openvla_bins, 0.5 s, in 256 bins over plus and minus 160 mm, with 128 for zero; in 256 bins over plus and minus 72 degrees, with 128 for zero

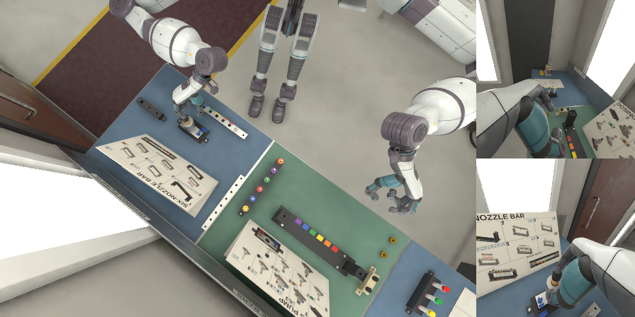R -188 -177 1002, 5 51 86, -99 12 -1, 24, tips 21 27 153, 23 88 155, 9 55 93. L 444 145 781, -36 66 66, -82 -56 12, 25, tips 24 -27 133, 25 -89 136, 9 -55 93. Base. Camera 2014, -1 -18 -98

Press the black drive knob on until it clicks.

128 130 137 128 128 128 50 128 128 128 128 128 128 128 128 128 128 128 128 128 128 128 52 128 128 128 128 128 128 128 128 128 128 128 128
